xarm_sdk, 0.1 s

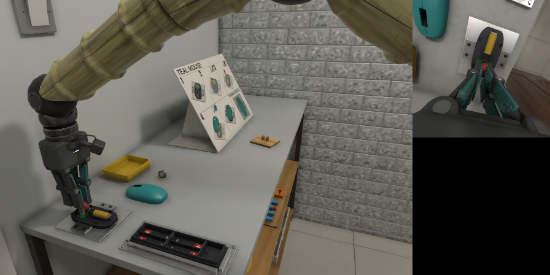R 937 -289 810, -1 1 -100, 30 95 0, 9. Camera 591 237 1178, 9 -92 -38, -100 -9 -2
arm.set_servo_cartesian([936.7, -289.0, 809.8, 179.7, -0.6, 162.5])
arm.set_gripper_position(66)

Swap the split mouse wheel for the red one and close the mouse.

arm.set_servo_cartesian([936.9, -289.2, 808.4, 179.7, -0.6, 162.5])
arm.set_gripper_position(143)
